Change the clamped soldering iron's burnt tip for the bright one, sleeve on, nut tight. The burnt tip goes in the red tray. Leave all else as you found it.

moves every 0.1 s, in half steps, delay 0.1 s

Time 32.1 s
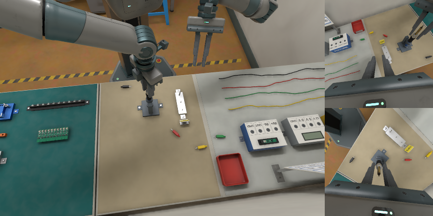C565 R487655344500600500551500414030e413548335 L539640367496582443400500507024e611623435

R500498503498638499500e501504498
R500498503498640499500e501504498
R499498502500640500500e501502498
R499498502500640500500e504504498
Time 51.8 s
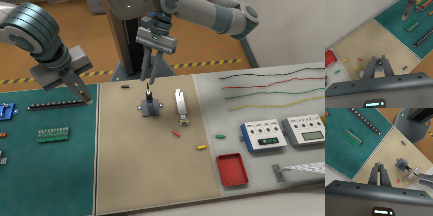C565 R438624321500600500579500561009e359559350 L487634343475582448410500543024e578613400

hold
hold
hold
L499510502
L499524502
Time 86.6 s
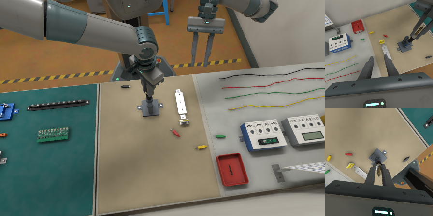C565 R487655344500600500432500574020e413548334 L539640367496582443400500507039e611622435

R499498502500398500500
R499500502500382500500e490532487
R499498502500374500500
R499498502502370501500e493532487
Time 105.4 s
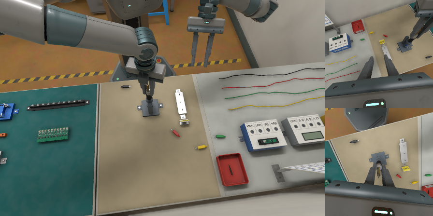C565 R488656344500600500594500466020e412551333 L539640367496582443400500507039e611622436

R499498502499632502500e506500499
R499498502499632502500e504502498
R499498502500632500500e506502499
R499498502498632499500e503502500
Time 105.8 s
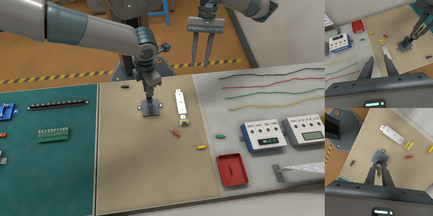C565 R488656344500600500542500409020e413549334 L539640367496582443400500507039e611622435

R499498502498632499500e506504499
R499498502498632499500e504504498
R499498502499634502500e504504498
R499498502499634502500e504504498
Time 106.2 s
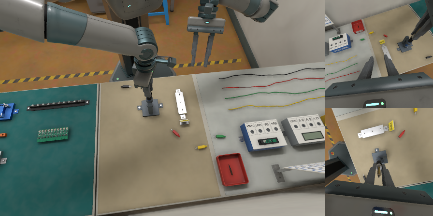C565 R488656344500600500466500406020e413549334 L539640367496582443400500507039e611622435

R499498502499632502500e504502498
R499498502497632500500e506502499
R499498502497632500500e506502499
R499498502499632502500e506502499
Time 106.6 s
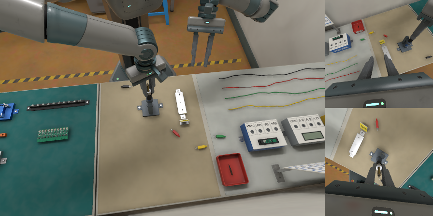C565 R488656344500600500409500458020e413549334 L539640367496582443400500507039e611622435

R499498502500632500500e506500499
R499498502500632500500e506500499
R499498502500634500500e506502499
R499500502500626500500e504504498
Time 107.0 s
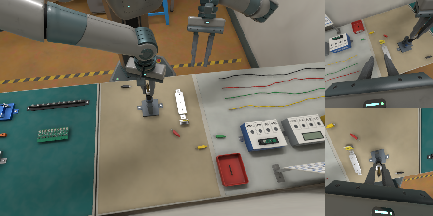C565 R488656344500600500406500534020e413549334 L539640367496582443400500507039e611622435

R499500502500592500500
hold
hold
hold
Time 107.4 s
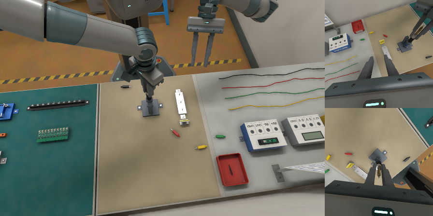C565 R487656344500600500433500574020e413549334 L539640367496582443400500507039e611622435

hold
hold
R500496503499502502540 L499498502500500500540
R500490503499502502540 L499498502500500500540
R500466503500500500540e493492505 L499498502500500500540
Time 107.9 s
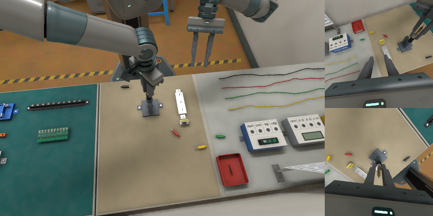C565 R487656344500600500434500575052e413548334 L539640367496582443400500507069e611622435

R499440502500500500540e481482511 L500498503500500500540
R499408502500500500540e474466520 L499498502500500500540
R496390502498500499539e470456528 L499498502500500500510
R483384502495494496500e451452533
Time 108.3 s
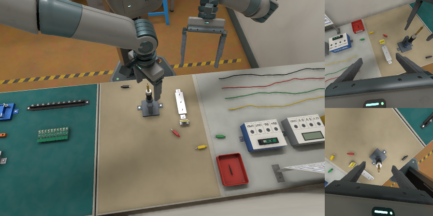C565 R487648344500600500434500575100e411545336 L539640367496582443400500507127e611622435

R463394499488488493500e429458535
R435422495480482489500e399476535
R415448491473476486500e373498535 L498498503
R402466489470472484500e352520539
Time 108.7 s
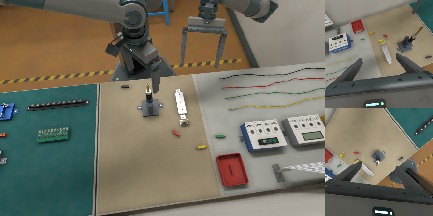C565 R482630343504600494430507571128e399537342 L539640367495582443400500507128e611622435

R399472489467472484500e342540541
R399474492467472484500
R404476493468472485500
R421480496474476487500
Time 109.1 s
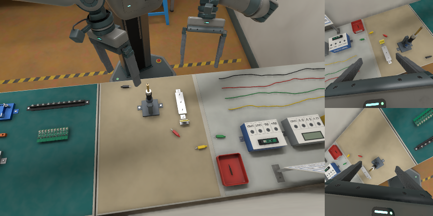C565 R465625341516596477421527555128e371543350 L539640367495582443400500507128e611622435

R441484497481482492500
R467490500488490496500
hold
hold
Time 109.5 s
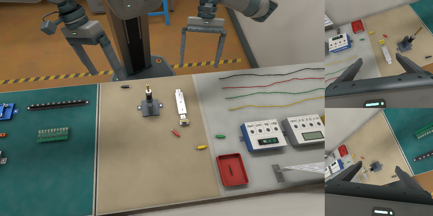C565 R454622340526591467417539541128e352555357 L538640367496582443400500507128e611622436

hold
R500498503
hold
hold
hold
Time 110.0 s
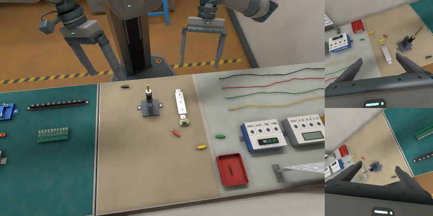C565 R454622340526591467417539540128e351555357 L539640367496582443400500507128e611622435

hold
R500496503
hold
hold
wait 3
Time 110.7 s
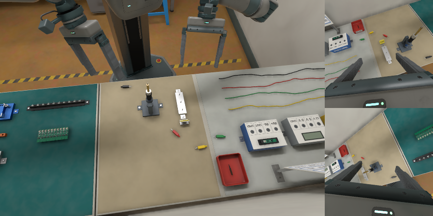C565 R453621340526591467417539540128e351555357 L539640367496582443400500507128e611622435

hold
hold
hold
hold
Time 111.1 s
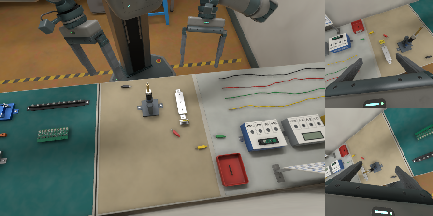C565 R453621340526591467417539540128e351555357 L539640367496582443400500507128e611622435

done
